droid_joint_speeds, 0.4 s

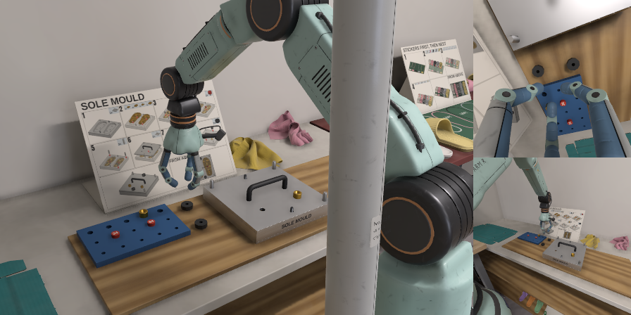R joints -7 37 85 -1 50 -123, 553 64 120, 0 0 -100, -65 76 0, 32, tips 0 -24 147, 21 12 147, -21 12 146. Torso joints 280. Base. Camera -297 527 657, 73 -53 -44, -58 -82 3

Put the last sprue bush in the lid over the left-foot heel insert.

[-0.28, 0.38, -0.56, -0.07, 0.20, 0.18, 0.77, 0.000, 0.000, 0.000, 0.000, 0.000, 0.000, 0.000, 0.000, 0.000, 0.000, 0.000, 0.000, 0.000]
